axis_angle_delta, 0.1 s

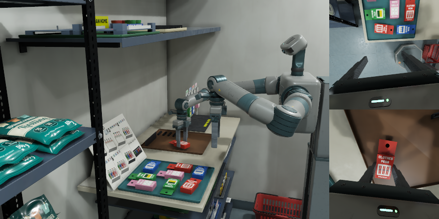R 696 -45 33, 0 0 -100, -47 -88 0, 57. L 444 460 267, 0 0 -100, 0 -100 0, 128. Base. Camera 333 1854 788, 23 -94 -26, -97 -24 -2

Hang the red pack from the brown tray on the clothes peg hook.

right position: -1.2 -2.1 4.2; rotation: 0.34 -0.94 0.09 0.3; gripper: 5.5
left position: 0.0 0.0 0.0
base: 0.0 0.0 0.0
